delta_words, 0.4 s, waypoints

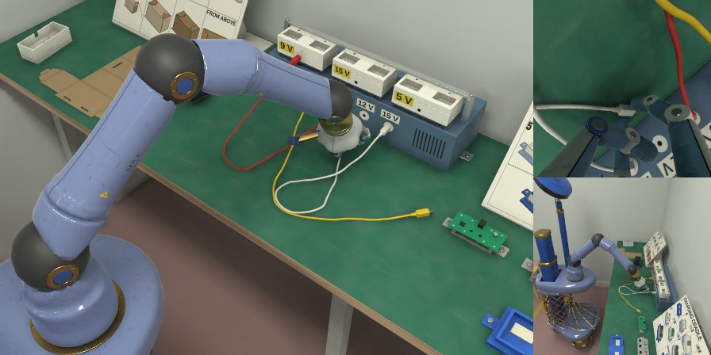R 149 862 925, 18 86 47, 30 -51 81, 31, tips 0 28 102, 18 11 146, -19 11 146. Base. Camera 877, -1 72 70, 100 1 0

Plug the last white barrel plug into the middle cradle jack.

R left 1 down 4 tipaway 0 close 1t500500499i499499500m500500499 B500500500
